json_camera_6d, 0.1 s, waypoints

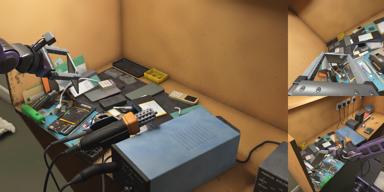R -213 -91 1099, 50 1 87, 46 85 -27, 75. Camera 1493, 1 -84 -54
{"arm": {"position": [-0.213, -0.091, 1.099], "rotation": [0.737, -0.533, -0.417, 0.458, 0.846, -0.272], "gripper": 0.075}}

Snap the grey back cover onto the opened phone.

{"arm": {"position": [-0.215, -0.088, 1.102], "rotation": [0.605, -0.715, -0.351, 0.635, 0.699, -0.329], "gripper": 0.065}}
